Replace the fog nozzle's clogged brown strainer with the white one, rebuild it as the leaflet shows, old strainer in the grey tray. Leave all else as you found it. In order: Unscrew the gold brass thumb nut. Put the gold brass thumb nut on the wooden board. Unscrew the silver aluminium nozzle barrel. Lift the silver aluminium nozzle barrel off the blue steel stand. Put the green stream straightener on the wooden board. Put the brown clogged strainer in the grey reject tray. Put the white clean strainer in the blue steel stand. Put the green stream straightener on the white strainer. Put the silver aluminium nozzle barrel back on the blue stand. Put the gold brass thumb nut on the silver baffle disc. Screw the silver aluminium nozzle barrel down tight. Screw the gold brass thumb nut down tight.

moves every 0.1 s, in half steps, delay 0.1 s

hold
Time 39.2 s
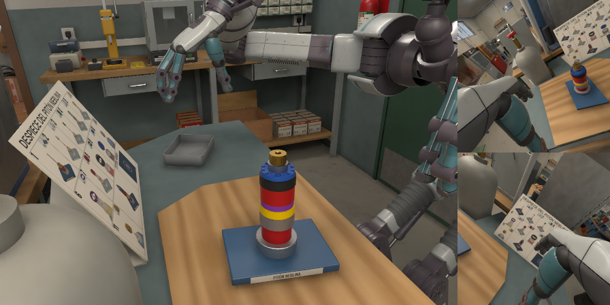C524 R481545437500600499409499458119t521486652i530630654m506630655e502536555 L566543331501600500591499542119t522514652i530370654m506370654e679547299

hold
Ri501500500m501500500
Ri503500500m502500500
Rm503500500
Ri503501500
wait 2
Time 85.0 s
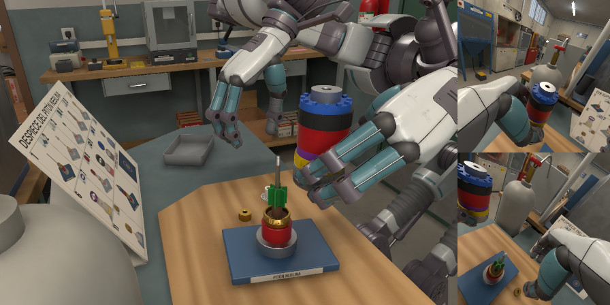C524 R509550383500600500412500452057t522519653i534596654m509596654e501502511 L526547333435568533545500589050t522478653i534408655m509407654e661573301

R535490421e517480419 L521496418
R528500438 L515496439
R520500459 L508496461
R510500481 L504496483
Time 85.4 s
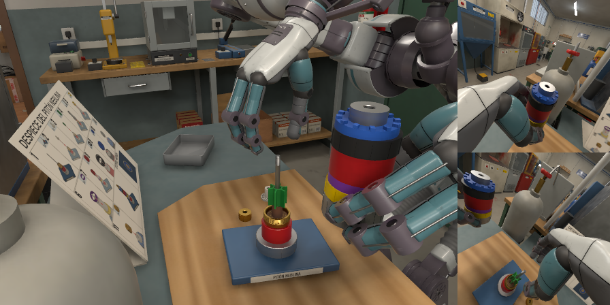C524 R517547367500600501412500452057t522519653i534596654m509596654e505497492 L530547317435568533545500589050t522478653i534408655m509407654e677567301

hold
L501498502
hold
hold
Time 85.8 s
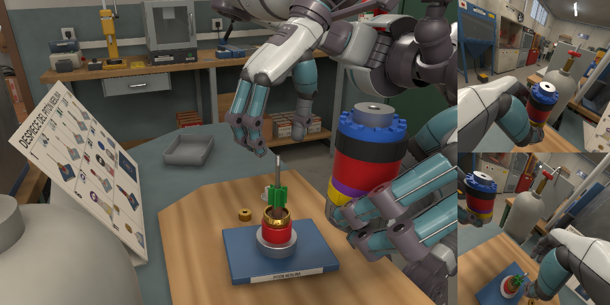C524 R517547367500600500412500452057t522519653i534596654m509596654e505497491 L530547316435568533545500589050t522478653i534408655m509407654e677566301

hold
L500498500
R500498500
hold
R500498500
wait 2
R502510499500486500500t500504500i500497500m500496500
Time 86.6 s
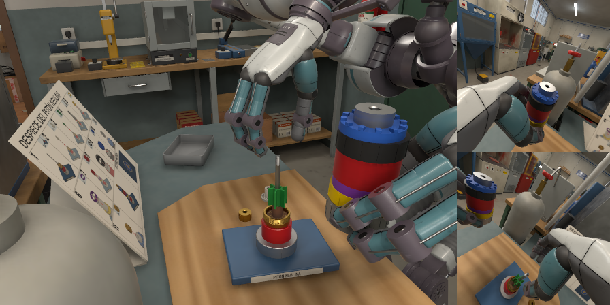C524 R517547367500600500412500452057t522519653i534596654m509596654e505497491 L530547316435568533545500589050t522478653i534408655m509407654e677566301

R503520497500472500500t500505500i500495500m500495500
R502528499500468500500m500495500e484528524
R502526499500468500500t500504500i500496500m500495500e486526523
R506526498500468500500t500503500i500496500m500495500e484532522
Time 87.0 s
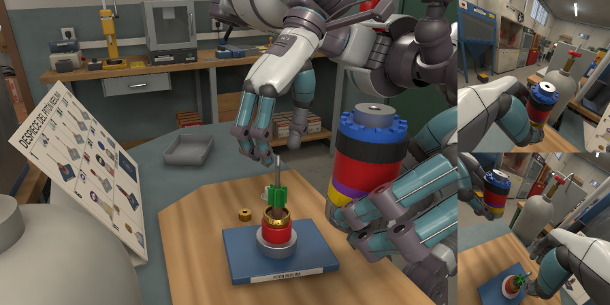C524 R517552366500600500425500434047t522524653i534591654m509591654e502502495 L530547316435568533545500589050t522478653i534408655m509407654e677566301

R506526498499468498500t500503500i500496500m500495500e486532520
R503530497499470498500t499503500i500496500m500495500
R502534499499474498500t499503500i500496500m500495500
R502544499499484498500t500503500i500496500m500495500
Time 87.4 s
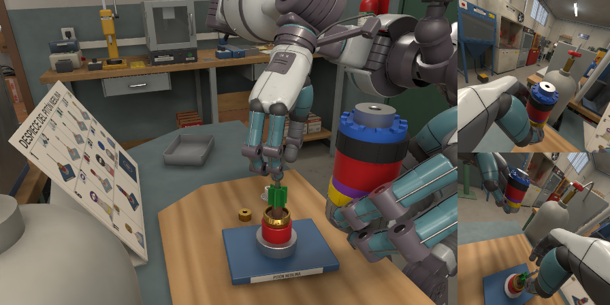C524 R518558365500600500440500420039t521527653i534587654m509585654e500507498 L530547316435568533545500589050t522478653i534408655m509407654e677566301

R501550502500490500500t500503500i500496500m500495500
R501550502500494500500t500504500i500496500m500495500e493526504
R500542500500496500500i500496500m500495500e494522502
R500524500t500504500i500496500m500495500e496512501 Le504494499
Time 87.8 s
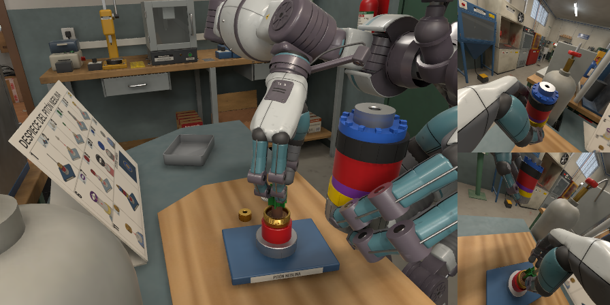C524 R518568365500600500446500416029t521531653i534582654m509579655e498514499 L530547316435568533545500589050t522478653i534408655m509407654e677566301

R500508500500498500500t500504500i500496500m500495500e498506501
Rt500504500i500496500m500495500e500498503 Lt503470493
Rt500504500i500496500m500495500
Rt500499500i500496500m500499500
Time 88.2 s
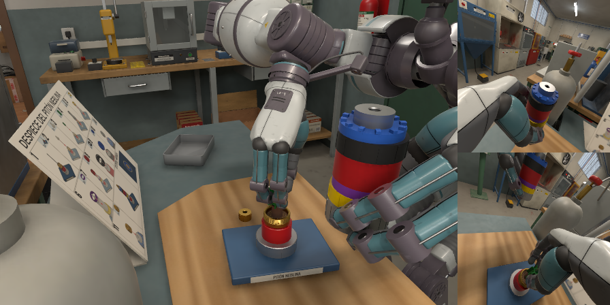C524 R518570365500600500447500415020t522534653i534577654m509574655e498516499 L530547316434568533545500589050t522478653i534408655m509407654e678565301

Ri500496500m500500499
Ri500496500
Ri500495500
Ri500495500
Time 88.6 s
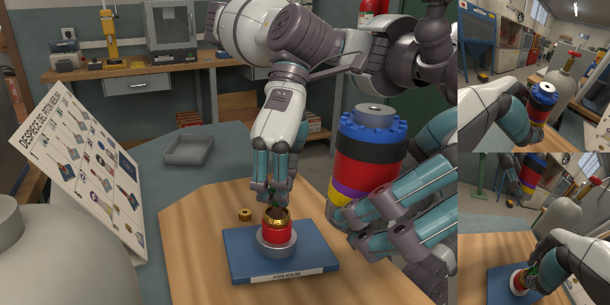C524 R518570365500600500447500415020t522533653i534573654m509574654e498516499 L530547316435568533545500589050t522478653i534408655m509407654e678565301

Ri500495500
Ri500495500
Rt500503500i500499500m500499500
Rt500508499i499499499m500497499
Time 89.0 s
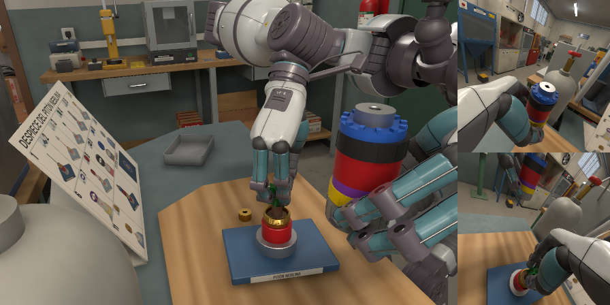C524 R518570365500600500447500415017t521533653i534567655m509574654e498516499 L530547316435568533545500589050t522478653i534408655m509407654e678565301

Rt501510498i499498498m499496498
hold
Rt500508498i499495498m499495498
Ri499495499m500495499
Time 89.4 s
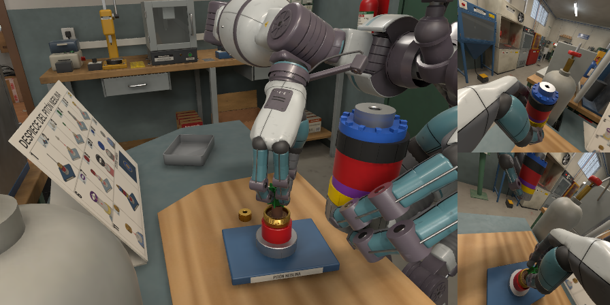C524 R518570365500600500447500415014t522536653i534568654m509573654e498516499 L530547316435568533545500589050t522478653i534408655m509407654e678565301

hold
hold
R500470500500502500500
R500438500t500509498i499495498m500495498
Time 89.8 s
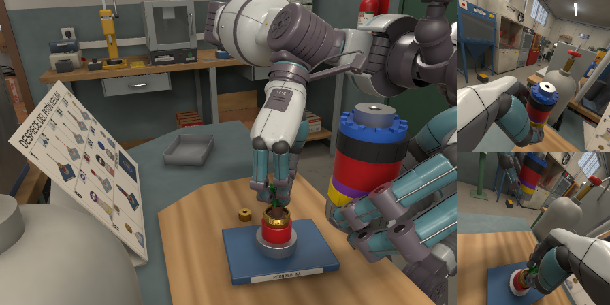C524 R518568365500600500447500415014t522536653i534567655m509572655e498515499 L530547316435568533545500589050t522478653i534408655m509407654e678565301

R503412500500502500500t500510498e513454499
R503406497500504500500e516448494
R508414479500508500500t500509498i499496499e519452473
R517436456500512500500e523456448
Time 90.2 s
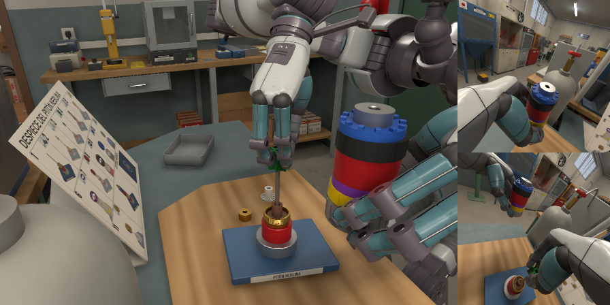C524 R518551365500600500444500417014t521535653i534567654m509572654e500508499 L530547316435568533545500589050t522478653i534408655m509407654e678565301

R529470427500518500500t502510498e530464413
R534506409501524502500t502511498i499495498m500495498e532478397
R531550420501526502500t501510498e526500405
R522584443498526501500t501511498e518516426
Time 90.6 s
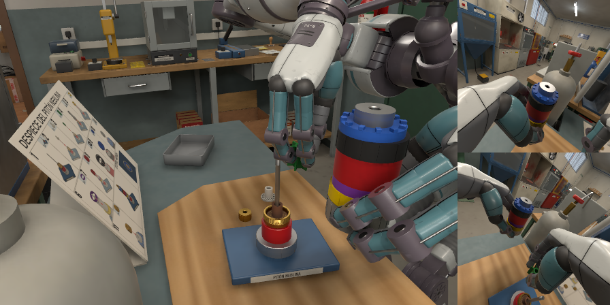C524 R525547349500600501433501426013t521536653i534567655m509572654e506500483 L530547316435568533545500589050t522478653i534408655m509407654e677565301

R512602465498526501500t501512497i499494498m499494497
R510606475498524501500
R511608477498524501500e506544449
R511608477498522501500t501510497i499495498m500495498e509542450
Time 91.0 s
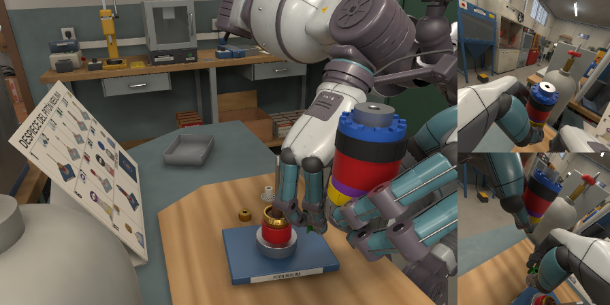C524 R528569341501600500420501440013t521536653i534567655m509572654e509507468 L530547316435568533545500589050t522478653i534408655m509407654e678565301

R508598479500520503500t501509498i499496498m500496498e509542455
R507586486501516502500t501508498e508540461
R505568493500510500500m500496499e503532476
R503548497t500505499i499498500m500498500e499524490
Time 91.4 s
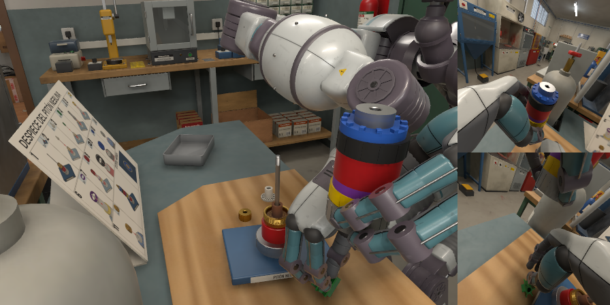C524 R529589337500600501413501451003t522543652i533563653m509568652e511516458 L530547316435568533545500589050t522478653i534408655m509407654e678565301

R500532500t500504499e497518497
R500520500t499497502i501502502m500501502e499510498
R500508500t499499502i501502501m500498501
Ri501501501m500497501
